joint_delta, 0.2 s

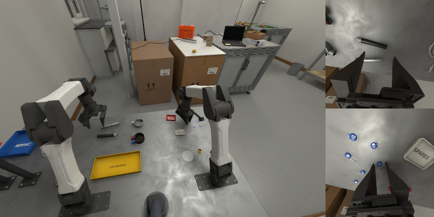R joints 7 31 89 60 90 -29, 419 -276 15, 0 0 -100, -59 81 0, 28. L joints 0 28 72 83 89 1, 398 295 113, -5 -2 -100, -1 100 -1, 75. Camera -78 -13 650, 72 -12 -69, -16 -99 0

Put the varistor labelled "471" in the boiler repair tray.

R500501504491501500500
